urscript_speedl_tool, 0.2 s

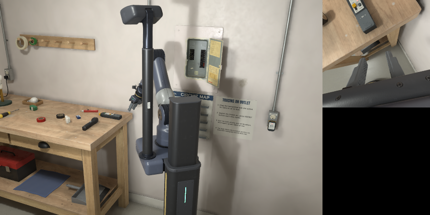R -205 702 1931, -44 87 20, 55 9 83, 40. Base. Camera 806, 1 34 94, 100 -2 0

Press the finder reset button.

speedl(in_tool([0.236, -0.078, 0.163, 0.08, 0.03, -0.40]), a=5)
rq_move(163)
set_base([0.000, 0.000, 0.00])
